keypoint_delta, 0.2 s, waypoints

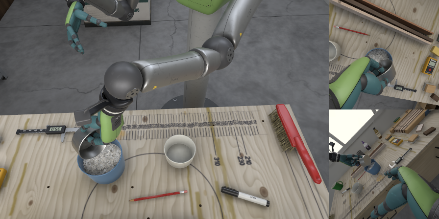R -261 474 658, 76 38 -54, -64 26 -72, 96, tips 15 -12 123, 21 106 124, 4 106 125, -13 107 122, -28 104 102. L -220 499 300, -82 49 29, -33 -82 46, 0, tips 16 -45 120, 22 -58 124, 3 -56 123, -10 -43 56, -22 -42 51. Camera 696, -2 81 59, 100 3 0

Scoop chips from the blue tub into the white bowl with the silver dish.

R500500500 L508510495491484497490486502t503476487i499517492m502515491r500501500l501501501
